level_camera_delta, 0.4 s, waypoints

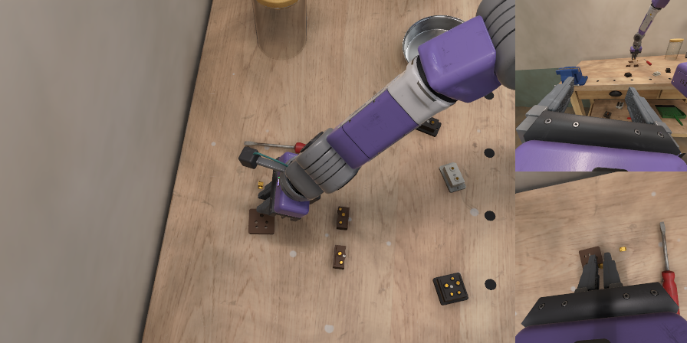R -55 926 319, -44 90 5, 11 0 99, 14. L 715 753 -28, -100 7 3, 5 28 96, 94. Camera 970, -7 92 38, 100 8 0

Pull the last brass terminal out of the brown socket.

R511517542500500498486 L500500500
